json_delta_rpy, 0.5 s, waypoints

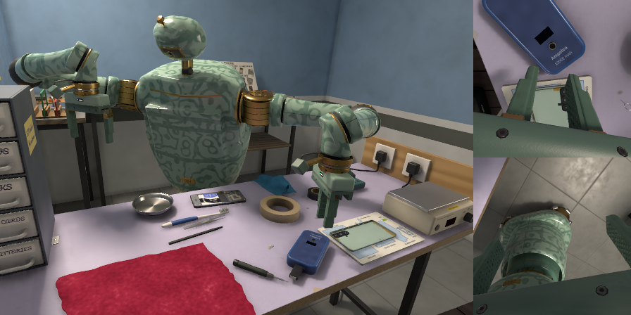R 411 -184 176, 0 -1 -100, 1 -100 1, 110. L 453 481 80, 0 1 -100, -92 -38 -1, 30. Base. Camera 1056 435 419, -90 -25 -34, -29 96 5

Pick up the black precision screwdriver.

{"right": {"position": {"x": -0.1, "y": -0.1, "z": 0.0}}, "left": {"position": {"x": 124.5, "y": -159.6, "z": 2.6}, "rotation": {"roll": -0.1, "pitch": -0.1, "yaw": -32.8}}, "base": {"forward": 0.0, "left": -0.1, "turn_left": 0.0}}
